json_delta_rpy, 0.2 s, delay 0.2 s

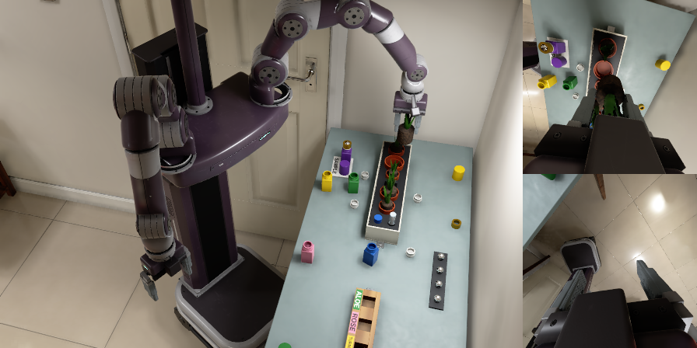R 299 -405 1053, 0 0 -100, 0 -100 0, 94. L 367 478 1035, 2 1 -100, 85 52 2, 49. Base. Camera 1060 -754 2210, -53 47 -71, 70 72 -5

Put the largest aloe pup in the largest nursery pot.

{"right": {"position": {"x": 0.4, "y": 0.2, "z": 0.0}}, "left": {"position": {"x": 0.0, "y": 0.2, "z": -36.4}, "rotation": {"roll": 0.0, "pitch": -0.1, "yaw": -0.3}, "grip": 0.50}}
